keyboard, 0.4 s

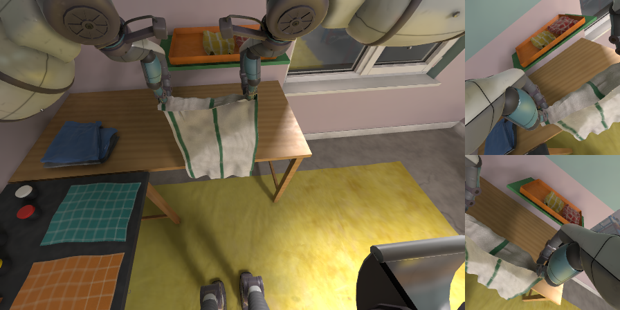R 49 294 421, 0 100 -6, -15 6 99, 0, tips 23 50 151, 30 69 153, 6 70 153. L -188 292 403, 1 100 -5, 5 -6 -100, 0, tips 22 -52 151, 30 -71 154, 6 -65 152. Base. Head -6 55. Camera 748, 0 82 58, 100 0 0

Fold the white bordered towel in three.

B -1 0 0.0
